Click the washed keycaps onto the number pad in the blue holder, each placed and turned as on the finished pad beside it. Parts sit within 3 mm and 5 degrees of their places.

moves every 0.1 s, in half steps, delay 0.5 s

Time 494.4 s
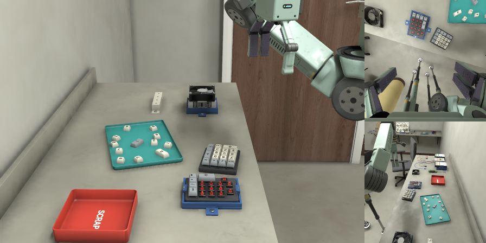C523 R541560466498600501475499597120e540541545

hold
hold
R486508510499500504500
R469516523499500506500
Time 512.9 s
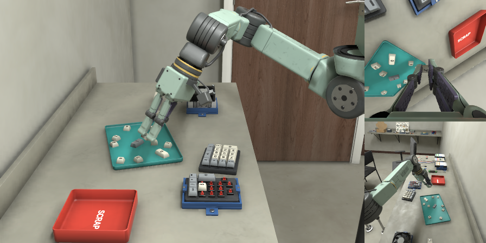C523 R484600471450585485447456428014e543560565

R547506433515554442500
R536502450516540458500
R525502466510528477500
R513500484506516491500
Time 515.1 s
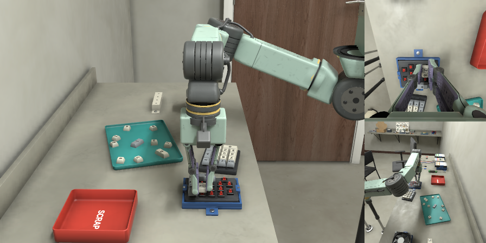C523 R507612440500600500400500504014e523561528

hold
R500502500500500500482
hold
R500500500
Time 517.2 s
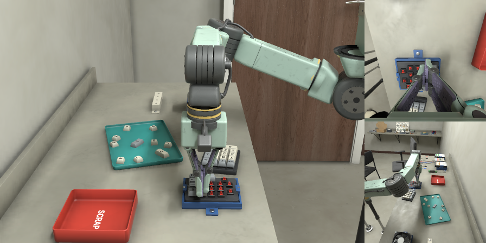C523 R507613440500600500400500504000e523561529

R427496578458576539500e555514598
R423500575464578518500
R420502573470578495500
R414504572479580468500
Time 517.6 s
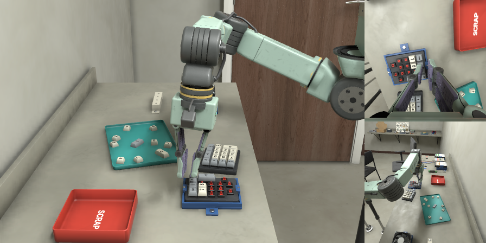C523 R496607451480597490407484532021e532557548

R414512572489578449500
R424522559497570438500
R441532544503560438500
R465536524504544454500
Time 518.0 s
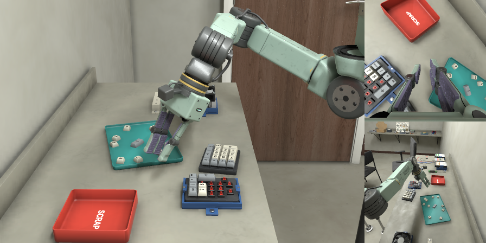C523 R481606468452587485443483581022e540560563

R484532511505530474500
R495518503502514490500
hold
R500500500502500500500
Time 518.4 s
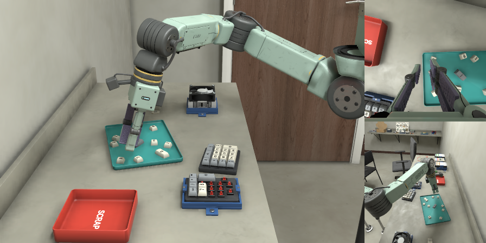C523 R464609482482598497492502600022e531562550

hold
R500500500500500500500
hold
hold
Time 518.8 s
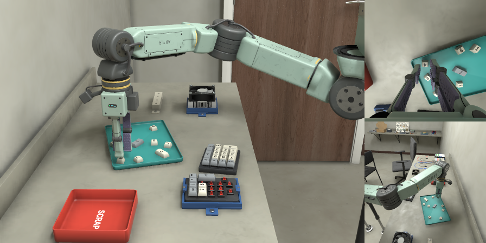C523 R460615485500600499511501599022e527565545

R502510498500502500500
R502520498
R502522500500502500500
R500514500
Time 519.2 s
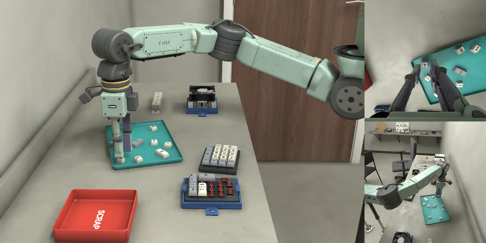C523 R460615485500600500511500599022e527565545

R500506500
hold
R500500500500500500488
hold
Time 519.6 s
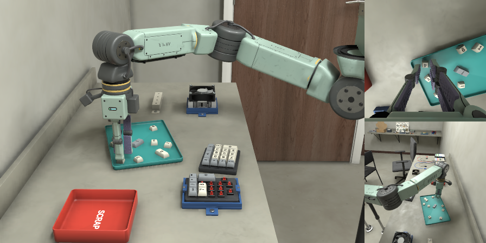C523 R461617485500600500512500599022e527566546

hold
hold
hold
hold
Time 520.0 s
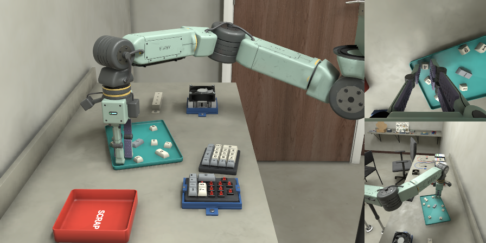C523 R461619485500600500512500599022e527566546

hold
hold
R500484500
R502466498500498502500
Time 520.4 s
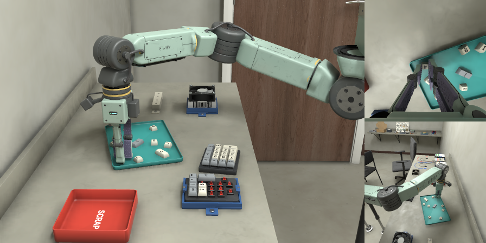C523 R461619485500600500512500599014e527566546

R512456492498484512500
R523460486497468526500
R535466478498452544500e541484564
R546470470499438559500e554490581
R553480467507428560500e554494573
R554490463514424555500
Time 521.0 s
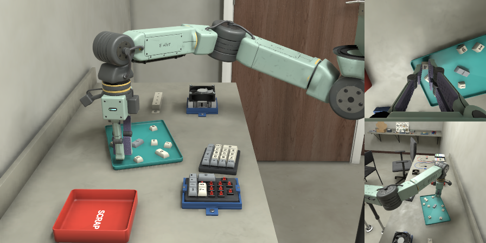C523 R461614484498600500510501599014e529563547

R552496461523424539500
R550498460533424522500
R548500462537426511500
R546502462537428509500e486510489
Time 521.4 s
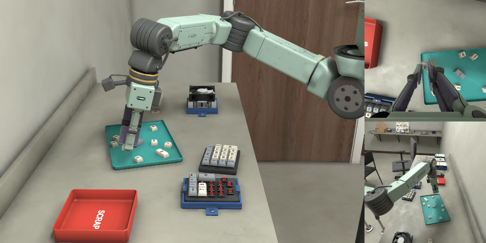C523 R469607479465593494472496596014e539560561

R546502462537426511500e478526488
R546502462537426511500e482514487
R546500462537426511500e489494484
R545500464536426513500e491488482
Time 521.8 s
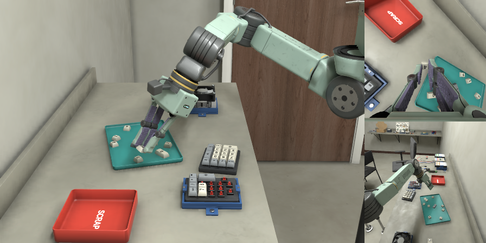C523 R480606471448584485429467563014e543558564

R545500464534426514500
R546500462534426514500
R546500460535424510500
R544502459538424503500
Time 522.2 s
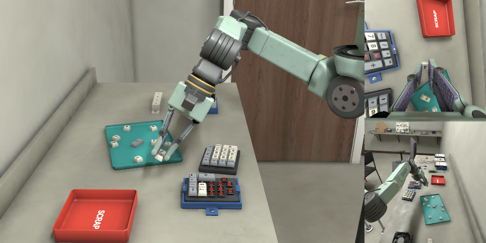C523 R490606462451585481413451507014e539561561

R542504459543422488500e466496441
R538506460545422474500e444528417
R531512463545428464500e439540401
R524516470540440461500e452524398
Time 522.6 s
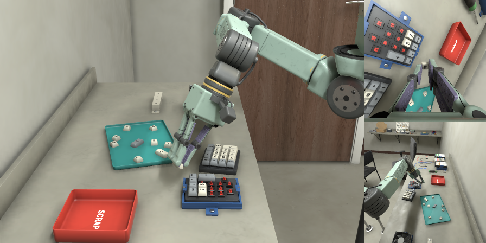C523 R499606454454586477430449449014e537558557

R516514479528456469500e475500424
R510512488515470482500e489494457
R505508497
R500504498502496498500
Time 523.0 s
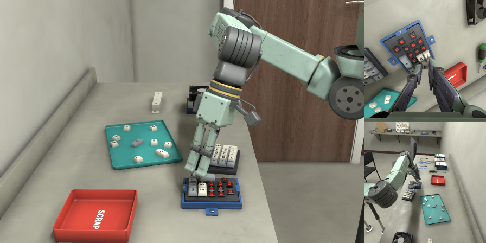C523 R508607445478596485469478407014e526562541

hold
hold
hold
R500506500
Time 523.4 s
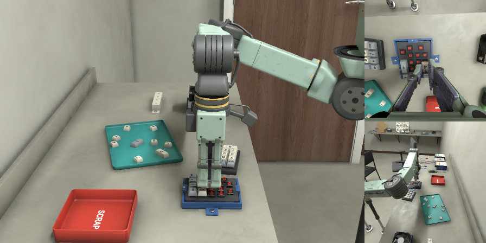C523 R511610441500600500495500400014e523562530

R502514500
R500514500
R500510500500498500510
R500504500500498500504
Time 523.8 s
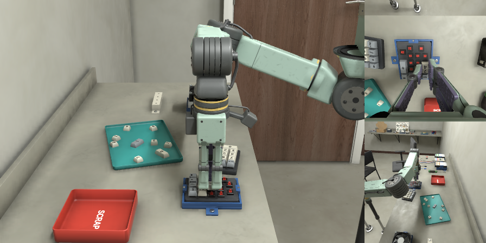C523 R511610441500600500496500400014e523562530

hold
hold
hold
hold
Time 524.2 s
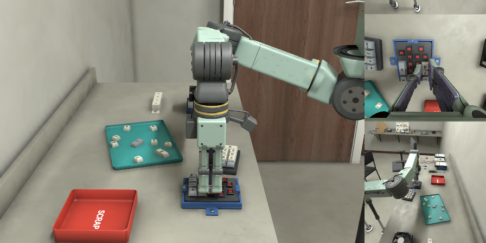C523 R511613441500600500496500400014e522563530

R500500500500500500482
hold
hold
R500502500
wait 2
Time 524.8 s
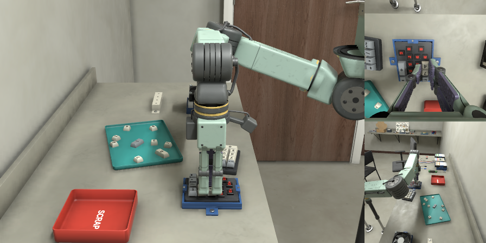C523 R511613441500600500497500400017e522563530

R500504500
R500512500
R500518500
R500526500
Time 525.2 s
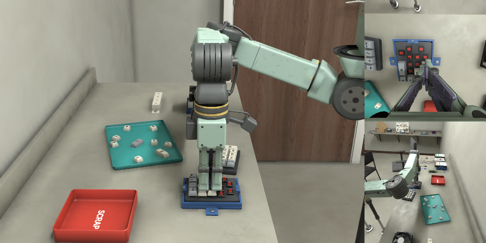C523 R511613441500600500497500400000e522563530

R500528500
hold
hold
R498500502
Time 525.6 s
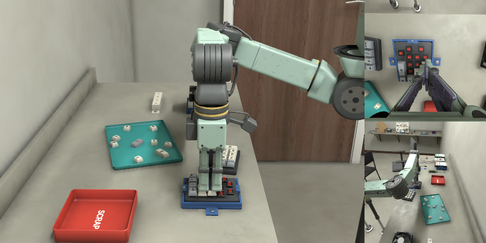C523 R511613441500600500497500400000e522563530

R494476509498500500516
R481462535494502509500
R468462563488502520500
R454480587481502535500
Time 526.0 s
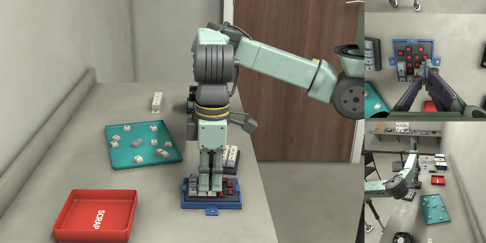C523 R511613441499600500496500400000e522563530

R447490600479504547500
R448494604482506552500
R449496602489506549500
R446500598498506534500
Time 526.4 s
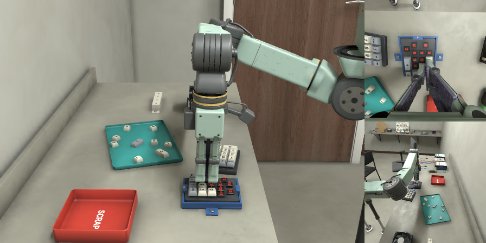C523 R507608448492600496496496400008e526561538

R441500599507506520500
R442500595510506510500
R439500599511508506500
R442502597509508504500
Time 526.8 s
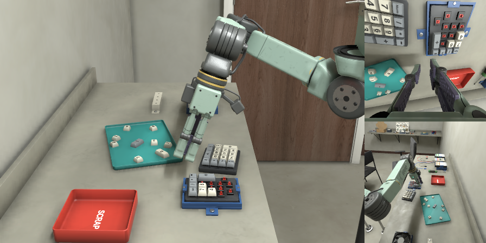C523 R497606470458590485497482402022e541565566

R439500599511508504500e530512526
R440500595511508498500
R438502596510508490500
R435504600507506471500
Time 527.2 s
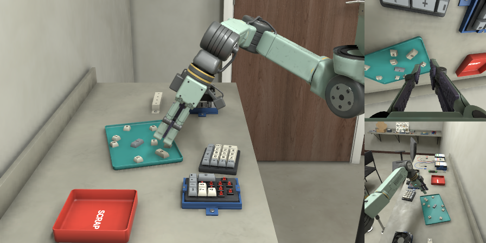C523 R485606491448585492494487401022e552568577

R436510596505506452500
R440522583501506441500
R452532562497504440500
R471536537496502455500
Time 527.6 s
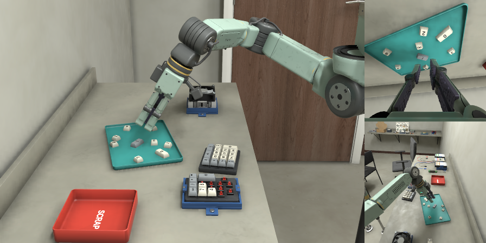C523 R472606512450587501488495401022e557570581

R487532516496500475500
R495520503500500490500
hold
hold
